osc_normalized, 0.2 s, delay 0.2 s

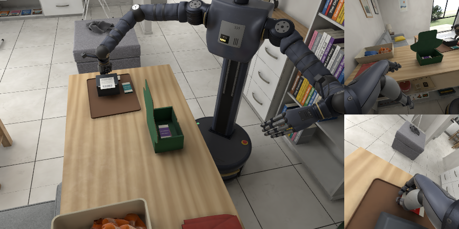R 418 -640 21, 19 3 -98, -77 -62 -17, 0, tips 15 36 124, 16 57 126, 6 43 74, -10 40 66, -21 39 59. L 562 361 265, -18 -47 -86, -81 57 -14, 96, tips 15 12 123, 21 -106 124, 4 -106 125, -13 -107 122, -28 -104 102. Base. Camera 1366 372 927, -65 -36 -67, -51 86 3

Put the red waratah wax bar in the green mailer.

[-0.069, 0.087, 0.007, -0.001, -0.001, 0.042, 1.00, 0.000, 0.000, 0.000, 0.000, 0.000, 0.000, 0.000, 0.000, 0.000, 0.000, 0.000, 0.000, 0.000, 0.000, 0.000, 0.000, 0.000, 0.000, 0.000, 0.000, 0.000, -1.00, 0.000, 0.000, 0.000, 0.000, 0.000, 0.000, 0.000, 0.000, 0.000, 0.000, 0.000, 0.000, 0.000, 0.000, 0.000, 0.000, 0.000, 0.000]
